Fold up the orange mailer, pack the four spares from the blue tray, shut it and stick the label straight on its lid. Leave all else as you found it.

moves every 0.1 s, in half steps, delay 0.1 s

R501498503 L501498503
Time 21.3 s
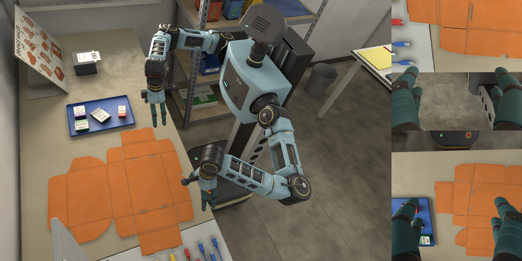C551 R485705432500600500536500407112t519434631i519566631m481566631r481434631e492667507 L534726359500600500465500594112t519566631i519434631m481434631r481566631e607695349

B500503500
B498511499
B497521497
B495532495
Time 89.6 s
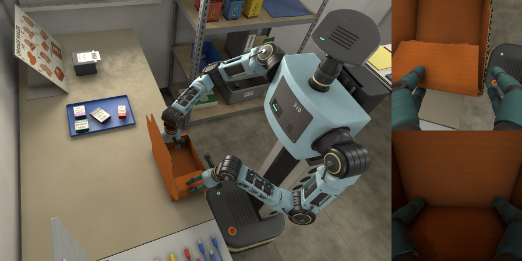C551 R502758426499600503410501457103t519443629i519563628m481553631r481447631e547696486 L537744375474595515587517546100t519560631i519444633m481440631r481560631e618717343

L502512504465500465500i500512502
L502510501475498467500i500510502
L504508498489496468500i500508501
L505506499499496469500i500506501e461490512
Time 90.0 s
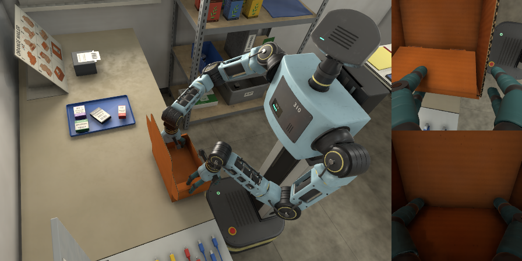C551 R502758426499600503410501456103t519443629i519563628m481553631r481447631e547696486 L538745376488599498589512544097t519560631i519447633m481440631r481560631e609716346

L505506499504494473500i500504501e449478461
L506506497506494478500i500502500e453476445
Li500501500
Li500499500
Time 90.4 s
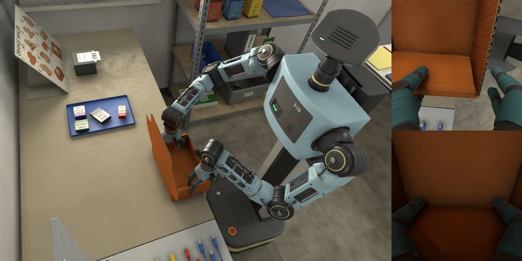C551 R502758426499600503410501456103t519443629i519563628m481553631r481447631e547696486 L538745376501600498589500546096t519560631i519448633m481440631r481560631e602713343

Li500497500
Li500496499
Li500495499
L498500496502496492500i500494498e486492492
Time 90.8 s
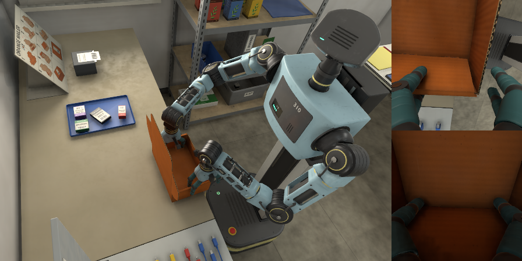C551 R502758426499600503410501456103t519443629i519563628m481553631r481447631e547696486 L539745376504600499589497546098t519560631i519446633m481440631r481560631e600712340

L490490494508492482500i500494498e461476475
L482480494514488471500i500493498e441460463
L479474492519486467500i500493498e433452461
L474476494517478471500i500492498e439454469
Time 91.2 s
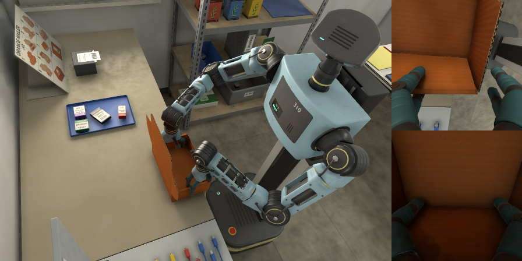C551 R502758426499600503410501456103t519443629i519563628m481553631r481447631e547696486 L537743376513599504586487549100t519560631i519443632m481440631r481560631e595709338

L463484492513470482500e452460479
L453492493505460491500i500493498e461466484
L447498495501456498500e468470488
L453504493493462505500e475476492
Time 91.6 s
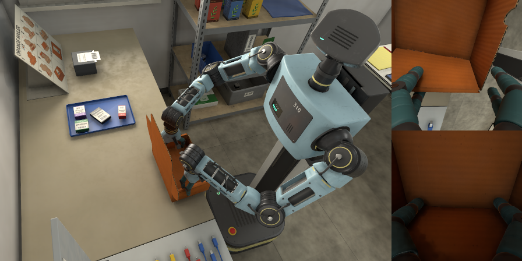C551 R502758426499600503410501456103t519443629i519563628m481553631r481447631e547696486 L531740375521597512576476561103t519560631i519441631m481440631r481560631e586702334

L463512492483476513500i500493498e484484495
L473518491473488519500
L482522492466494522500
L486520492463496524500i500492498
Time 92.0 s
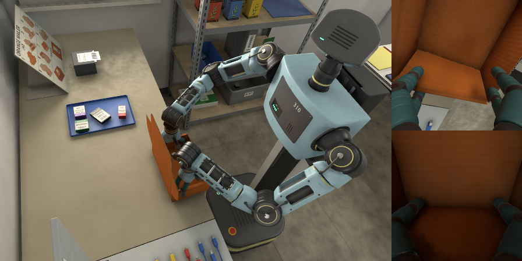C551 R502758426499600503410501456103t519443629i519563628m481553631r481447631e547696486 L525742375513599505569487571102t519560631i519442631m481440631r481560631e583699333

L493514496463498527500
L497510498465498528500i500491497
L499506502467498529500
L501506503468498530500
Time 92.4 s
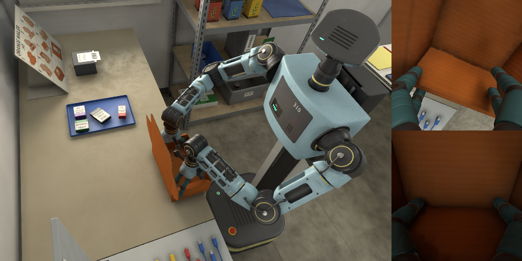C551 R502758426499600503410501456103t519443629i519563628m481553631r481447631e547696486 L523743374495598482568516572106t519560631i519437630m481440631r481561631e583699334

L501508505468498530500i500497499
L499508509467500532500i500503501
L501508510466500531500i500505502r500498500
L498512511466500531500i500505502
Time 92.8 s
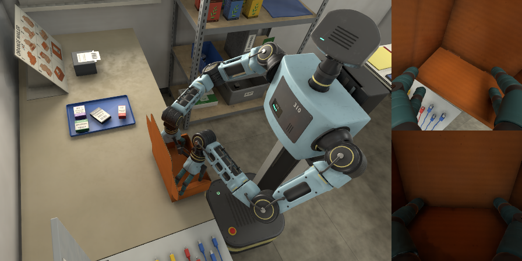C551 R502758426499600503410501456103t519443629i519563629m481553631r481447631e547696486 L523744375479591465562540567107t519560631i519436630m481440631r481562631e583700336

R506528501 L496518511466500531500r500497500
L497520501473500526500
R506530501 L505514484483502518500r500497501
R506532501 L511508469e510500471
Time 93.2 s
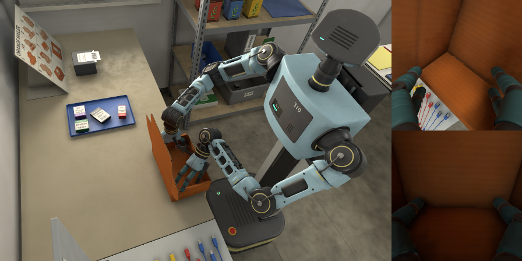C551 R502758426499600503410501456103t519443629i519563628m481553631r481447631e547696486 L522746376467581452555558560105t519560631i519439631m481440631r481561630e583701339

L513504461
L514502460
L515502458r500495502
L516502456r500493503
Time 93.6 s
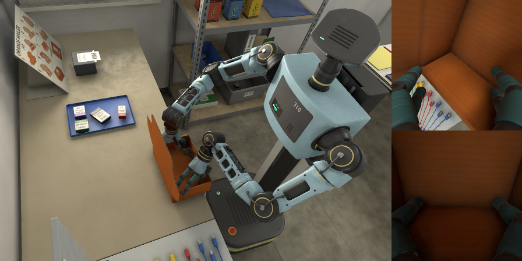C551 R503758425499600502410500456105t520441629i519562628m481553631r481447631e547696486 L524746371465580451553560560104t519560631i519439631m481440631r481565629e585701333

R502530508 L514502460r500491503
L513502466
L509502477r500489503
Lr500486504
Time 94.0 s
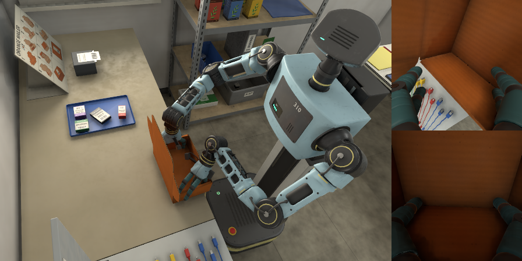C551 R503758425499600502410500456105t520441629i519562628m481553631r481446631e547696486 L525746367464580452552560561104t519560631i519439631m481440631r481567629e587701330

Lr500484505
Lr500482505
L506504485r500481505
Lr500479505
Lr500478506
L505504487r500477506
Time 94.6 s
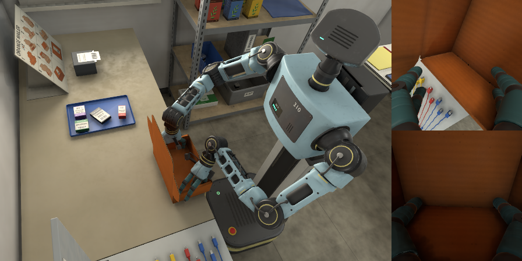C551 R503758425499600502410500456105t520441629i519562628m481553631r481446631e547696486 L525746367465580452551560562104t519560631i519439631m481440631r481567629e587701330

L505504491493508492500r500476506
L502504497r500475505
L501504503495508493500r500475505
L499504506496508491500r500475504
L500506504502508489500r500476504
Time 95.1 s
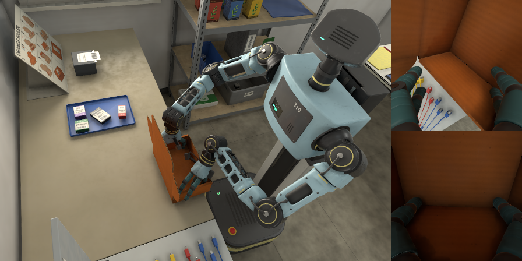C551 R503758425499600502410500456105t520441629i519562628m481553631r481446631e547696486 L526746368465580451552559562104t519560631i519439631m481440631r481563631e587701331

L499508502506508485500r500478503
L499510497511508485500
L499510497512508484500r500482502
L500512496513506482500i500503501r500484502
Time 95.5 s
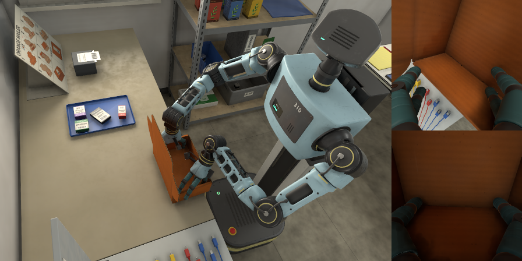C551 R503758425499600502410500457105t520441629i519562628m481553631r481446631e547696486 L526747369468584455556555562107t519560631i519437630m481440631r481556632e587701331

L500514496513506482500i500506502r500487502
L500518496511506481500i500509503r500490501
L502520497512506479500i500512504r500493501
L503524495512506479500i500516505r500495500
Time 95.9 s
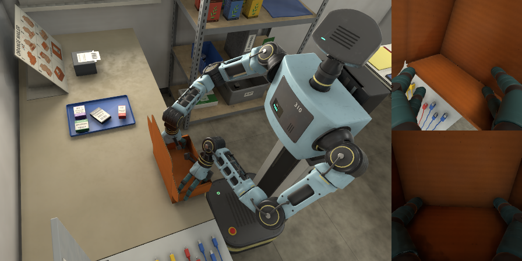C551 R503758425499600502410500457105t520441629i519562628m481553631r481446631e547696486 L526748369472588461559548565112t519560631i519430627m481440631r481551634e587702330

L503526495513506478500i500520507r500499500
Li500525508r500502499
L501522494508504482500i500529510r500505499
L500522493i500534511r500508498
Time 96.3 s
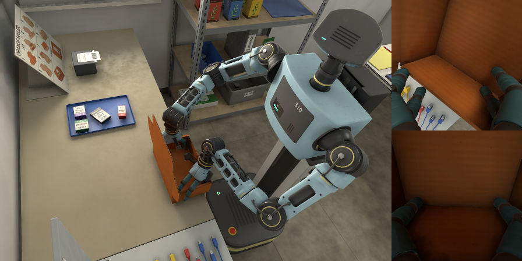C551 R503758425499600503410501457105t520442629i519563628m481553631r481446631e547696485 L527749370474590465562543566112t519560631i519423624m481440631r481548634e588702329

Li500537511r500509498
Li500541512r500510498
Li500544511r500509498
Li500547511r500508498
